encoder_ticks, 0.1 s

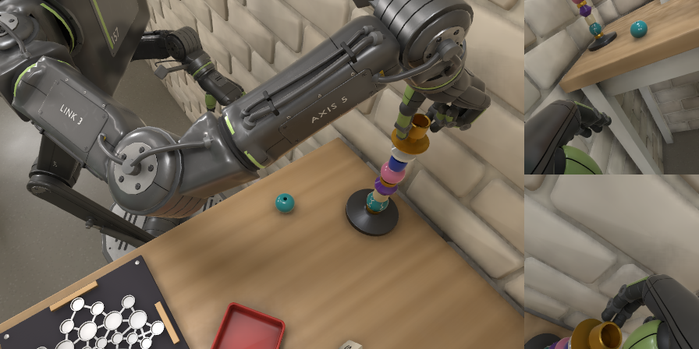R joints 89 37 -57 68 78 -84 -5, 622 -239 1165, -1 -2 -100, 85 52 -2, 36, tips 15 20 125, 24 71 125, 7 71 125, -10 40 63, -22 39 56. L joints -25 3 -31 136 -1 -60 1, 288 -8 863, 16 -28 -95, -87 41 -27, 96, tips 15 12 123, 21 -106 124, 4 -106 125, -13 -107 122, -28 -104 102. Torso joints 458. Base. Camera 434 -613 1553, -6 56 -83, 99 11 1
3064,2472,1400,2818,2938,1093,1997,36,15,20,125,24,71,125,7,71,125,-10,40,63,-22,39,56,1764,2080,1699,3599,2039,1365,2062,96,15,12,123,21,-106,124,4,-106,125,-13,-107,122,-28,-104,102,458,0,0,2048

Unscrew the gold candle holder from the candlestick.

3072,2478,1357,2915,2786,1067,2346,22,15,27,125,24,62,125,7,66,125,-10,40,66,-22,39,60,1765,2081,1701,3598,2041,1365,2062,96,15,12,123,21,-106,124,4,-106,125,-13,-107,122,-28,-104,102,458,0,0,2048
